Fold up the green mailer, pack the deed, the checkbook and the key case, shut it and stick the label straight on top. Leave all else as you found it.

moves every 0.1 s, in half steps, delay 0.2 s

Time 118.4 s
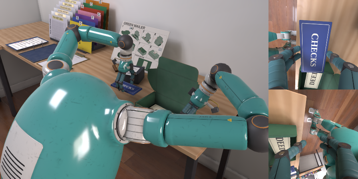C531 R542649435448586497458472413036t500473646i512526646m488526646e575605362 L485656516499600501561500579069t500545646i512459646m488459647e422598548

L597506428498512500500e615502456
L598506430498510498500e604506452
L598506430500506498500
L598504430
L590506435
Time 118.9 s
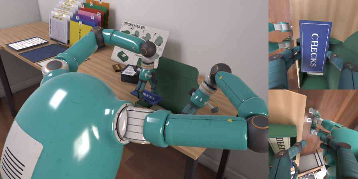C531 R542649434448586497458472413036t500473646i512526646m488526646e575605362 L513658494499600500570501571069t500545646i512459646m488459647e453599538

L557504460
hold
hold
hold
hold
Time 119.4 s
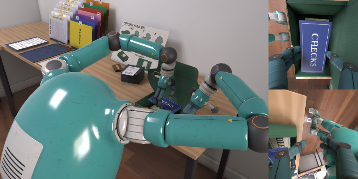C531 R542649434448586498458472413036t500473646i512526646m488526646e575605362 L531659482499600500571500571069t500545646i512459646m488459647e471600525

hold
L504528501
L507558505
L507574507500498500500
L509568507
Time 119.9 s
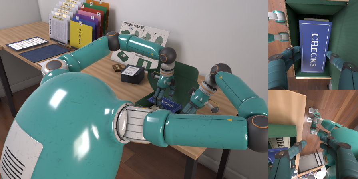C531 R542649434448586498458472413036t500473646i512526646m488526646e575605362 L531659482500600500571500571069t500545646i512459646m488459647e471601525

L505554505
L502536502
L500518500
hold
hold
